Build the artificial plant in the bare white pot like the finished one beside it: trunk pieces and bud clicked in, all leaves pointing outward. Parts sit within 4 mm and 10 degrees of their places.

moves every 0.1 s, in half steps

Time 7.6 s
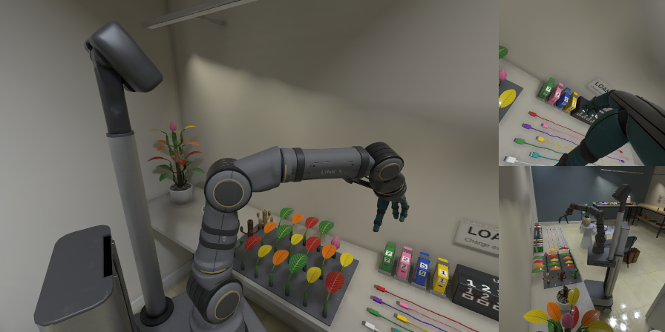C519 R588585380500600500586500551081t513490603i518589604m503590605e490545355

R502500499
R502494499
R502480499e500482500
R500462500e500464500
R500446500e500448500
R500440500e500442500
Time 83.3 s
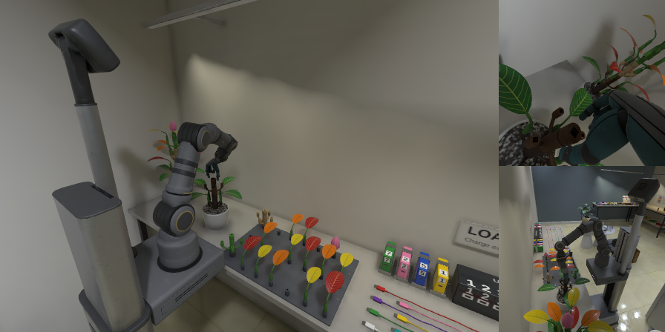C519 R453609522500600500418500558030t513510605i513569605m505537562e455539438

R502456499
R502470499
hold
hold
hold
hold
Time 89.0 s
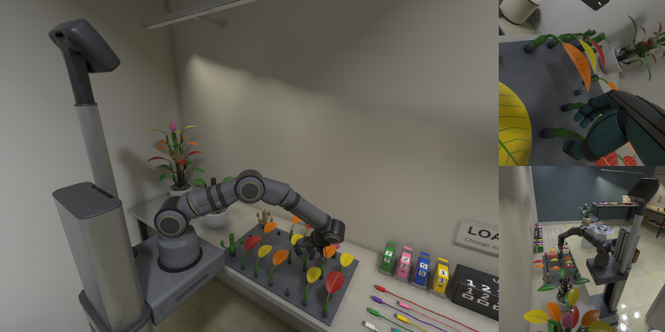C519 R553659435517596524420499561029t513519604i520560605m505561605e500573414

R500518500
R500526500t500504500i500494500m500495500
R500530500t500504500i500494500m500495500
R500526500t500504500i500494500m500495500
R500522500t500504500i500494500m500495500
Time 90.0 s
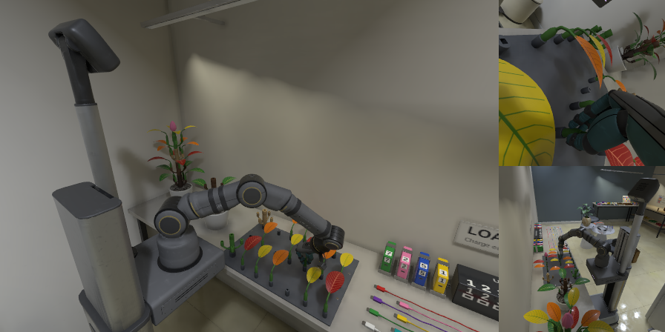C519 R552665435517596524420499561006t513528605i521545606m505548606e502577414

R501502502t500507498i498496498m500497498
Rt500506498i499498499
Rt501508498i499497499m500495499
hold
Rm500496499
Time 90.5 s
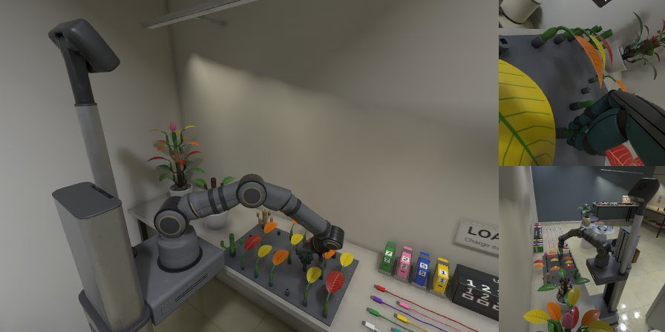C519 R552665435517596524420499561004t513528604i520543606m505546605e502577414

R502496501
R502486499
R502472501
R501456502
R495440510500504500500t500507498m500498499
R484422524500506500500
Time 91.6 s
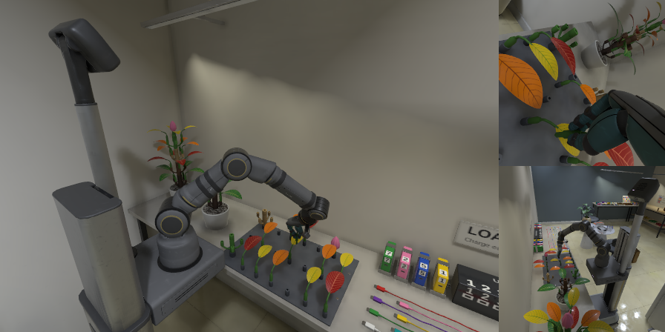C519 R543642450521596521430500571004t512528604i520543606m506547605e488555420

R415436628500540500500t503508498
R413442628501542502500
R412448626501544502500
R410450625501544502500
R407452624500544500500
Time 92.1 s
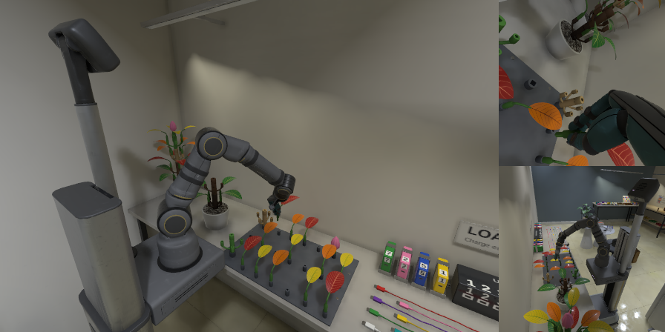C519 R526631474526596513453500588004t513528604i520543606m506547605e469540424

R405452622500542500500
R402452619502540499500
R399452616502538499500
R396452612502534499500
R391448610501528502500
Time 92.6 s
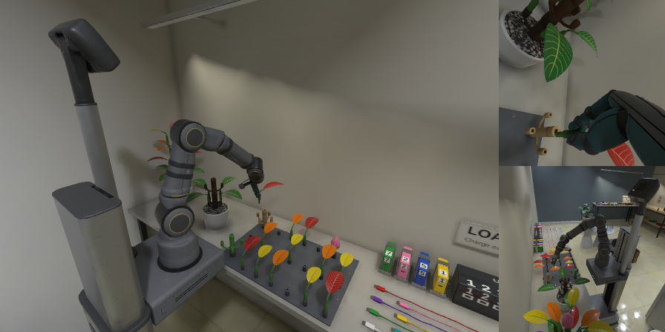C519 R507622497529596506479501598004t513529604i520543606m506547605e453535424

R385446605502520501500
R381442598502514501500
R375440591
R376440581
R379442569
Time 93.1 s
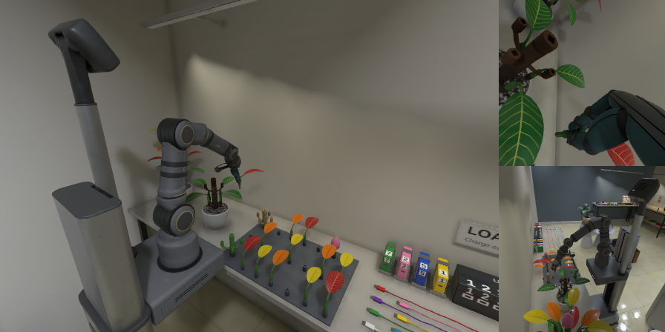C519 R483611516529596503488500599004t513529604i520543606m506547605e445533423

R389448554
R403454539
R426470526
R453488516
R477502507
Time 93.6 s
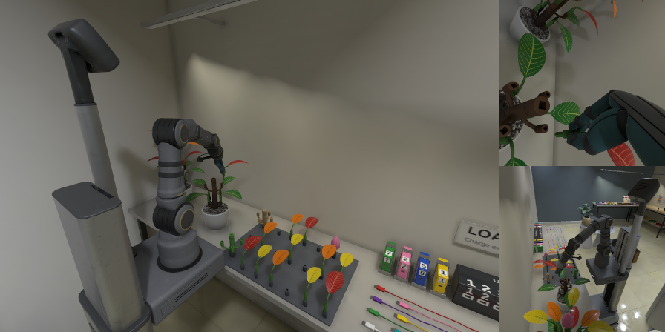C519 R465603523529596503488500599004t513529604i520543606m506547605e442533423

hold
R498504501
hold
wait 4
R504500499
R506500498
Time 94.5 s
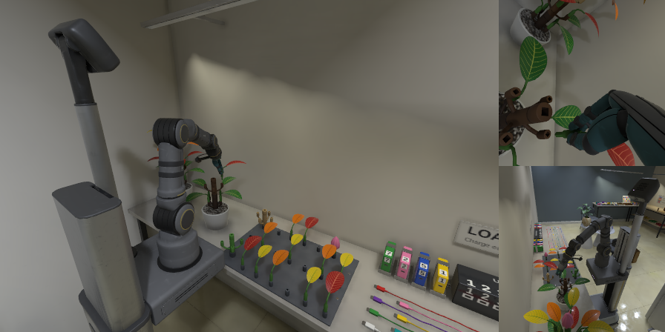C519 R463604524529596504488500599004t513529604i520543606m506547605e442533423

hold
R504500499
hold
hold
R498504501500506500500t503508498i500498499
R497510503500512500500
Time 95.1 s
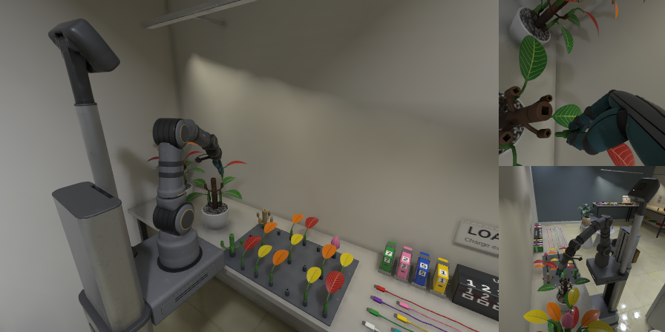C519 R463604524529596503490500599003t513529604i520543606m506547605e442533423

R497516503500512500500
R499522502
R501524502
R502524499
R502518499t500506498i500501500m499497499
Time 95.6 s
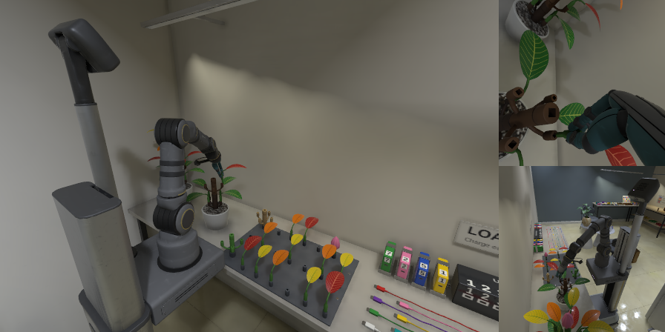C519 R463608524529596502494500600002t515529604i520541605m506547605e442533425

hold
hold
Rt500506498
Rt500507498
Rm500496498
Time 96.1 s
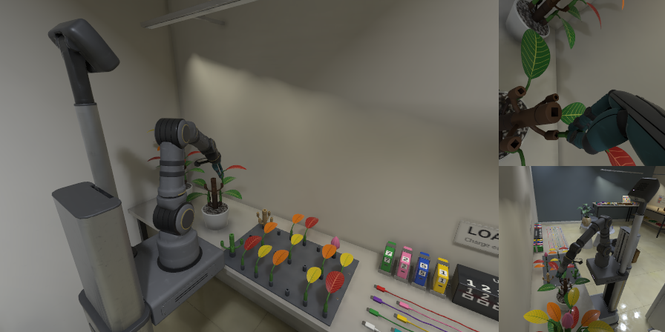C519 R463609524529596502494500600001t514530604i520541605m505547605e442533425

R502500499
R502494499
R502490499t499506498
R502486501
R502486501
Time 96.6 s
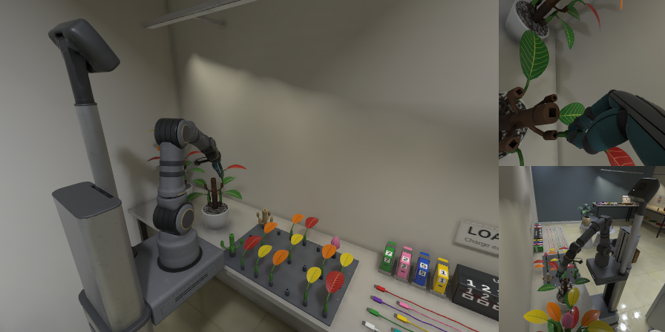C519 R463608524529596502494500600001t514530604i520541605m505547605e442533425

R502490499
hold
hold
hold
R501500498500488500500
R501500498500476500500
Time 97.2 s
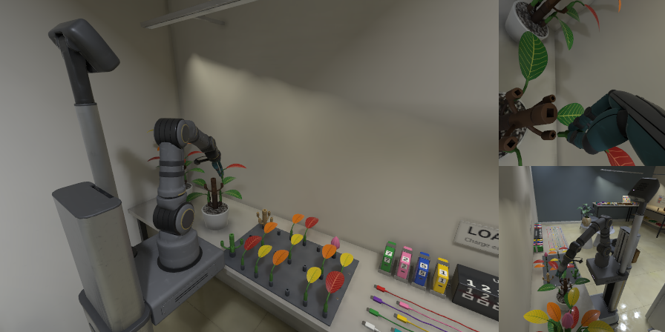C519 R463607524529596502493500600001t514530604i520541605m505547605e442533425

R501500496500464500500
R501500496500462500500
R501502498500470500500
R502508499t498506498m500495498
R500514500
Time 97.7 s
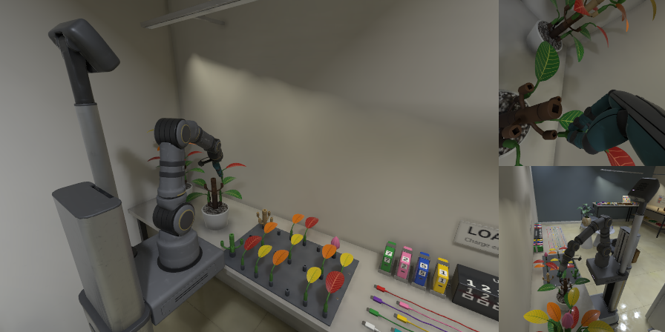C519 R463607524528596508473500596001t514530604i520541605m505547605e443533424

R502518499
R502516499
hold
R502504499
hold
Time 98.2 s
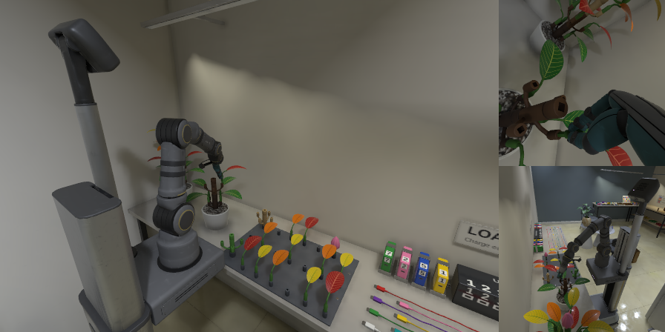C519 R463610524528596508472500596001t513530604i520541605m506547606e444533425

hold
R502506499
R502514499
R502520501
R502522501
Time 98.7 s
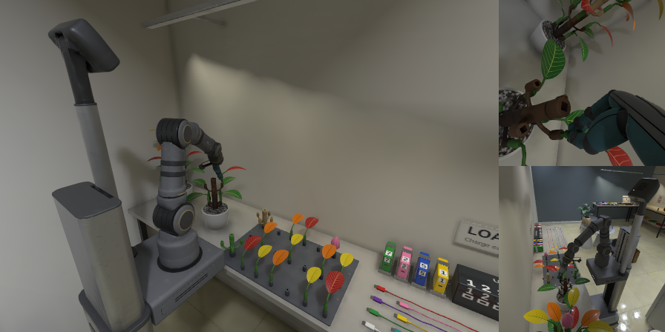C519 R462611524528596508472500596001t513530604i520541605m506547606e444534426

hold
hold
R502504499
hold
hold
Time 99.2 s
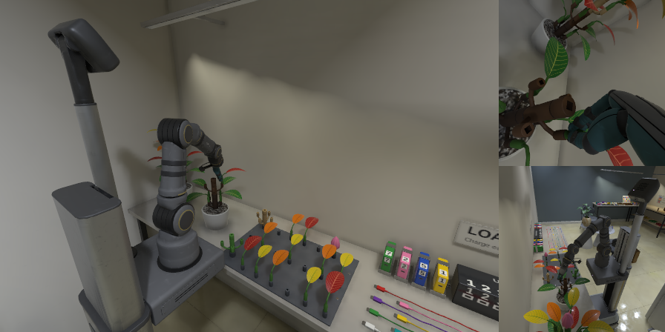C519 R462613524528596508472500596001t513531604i520541605m506547606e444534426

hold
Rt499503499i500501500m500497499
Rt501500500i500501500m500500501
Rt500499500m500501500
Rt500498500i500503501m500502500
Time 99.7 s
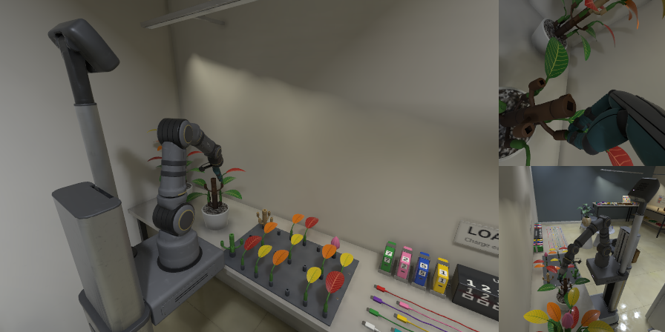C519 R462613524528596508472500596002t514529604i519540605m506548606e444534426

Rt500498500i500504501m500502499
Rt500497500i501506502m500503500
Rt499491500i501516500m500508499
Rt499488500i501525498m500511499
Rt499491500i500518498m500509500
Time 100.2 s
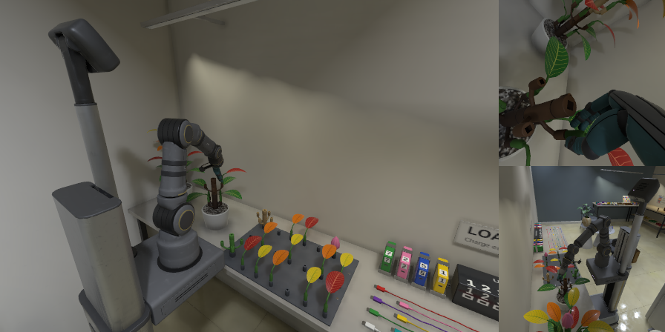C519 R462614524528596508472500596021t513521604i520553606m506556605e444534427

Rt500497500i500509499
Ri500500501m500501500
hold
R502484499
R502458499500502500500
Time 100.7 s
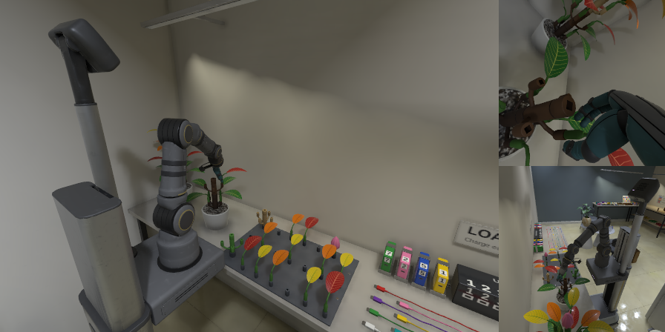C519 R462613524528596508472500596030t513518604i520561605m506560605e444534426

R512428497501510502500
R528406488499520502500
R554404471499534504500
R584418454500548506500
R613444439500562506500
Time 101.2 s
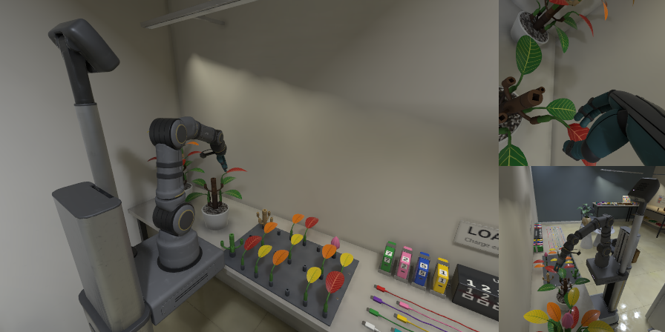C519 R471596519527596503490500600030t513518604i520561605m506560605e441533420

R631470430500572508500
R638496425500580508500
R638516423503586510500
R634532425503590510500
R629544428505592509500
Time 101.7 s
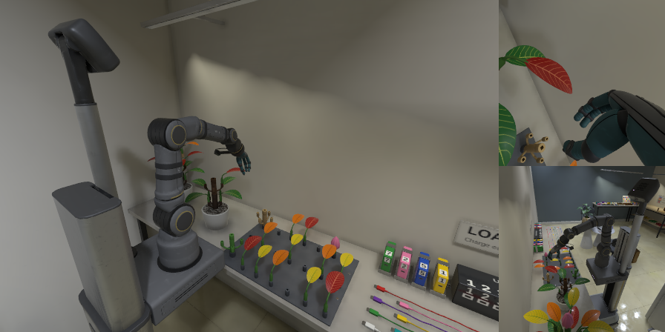C519 R497597505518598491544500590030t513518604i520561605m506560605e441532418

R626556431507592508500
R620562435508594506500
R617568438508594506500
R614572441508594506500
R612578442509594503500
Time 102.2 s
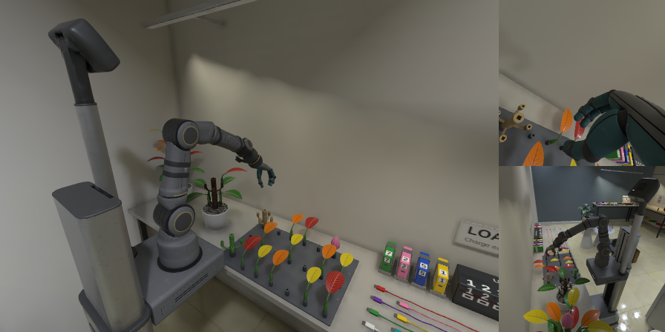C519 R520609492506599488589500546030t513518604i520561605m506560605e449534425

R613584444511594503500
R611588444511592501500
R609594447510590499500
R607598447510588497500
R606604450510586497500
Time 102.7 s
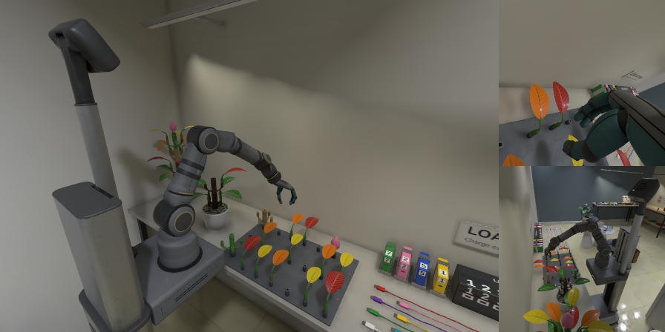C519 R541627482499600494599500486030t513518604i520561605m506560605e463542438

R603610453509580495500
R598616456507572496500
R585616462507560496500
R566612470505548496500
R544600481503534497500
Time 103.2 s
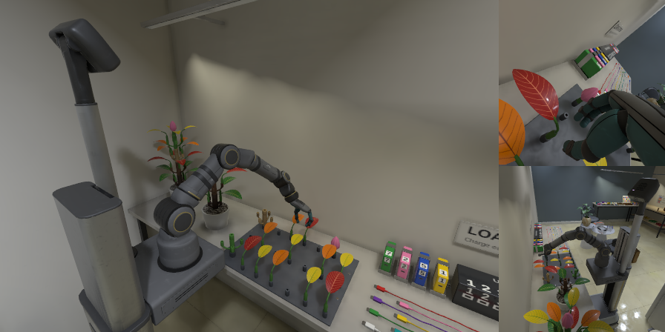C519 R559649475499600499583500444030t513518604i520561605m506560605e478560450

R526582488501520498500
R513558494501510498500
hold
hold
hold
